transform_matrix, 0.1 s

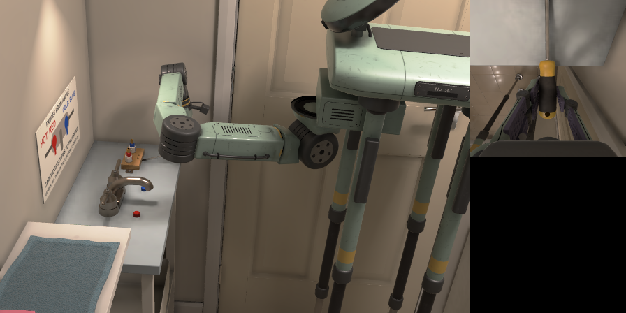R 587 -212 62, -20 -2 -98, 8 -100 0, 32. Camera 331 1394 954, 6 -87 -49, -99 -10 6
matrix: 0.976 0.083 -0.202 0.587 0.081 -0.997 -0.016 -0.212 -0.203 -0.001 -0.979 0.062; gripper: 0.032

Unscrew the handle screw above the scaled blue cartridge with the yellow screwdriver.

matrix: 0.980 0.092 -0.178 0.596 0.091 -0.996 -0.013 -0.211 -0.179 -0.003 -0.984 0.082; gripper: 0.028
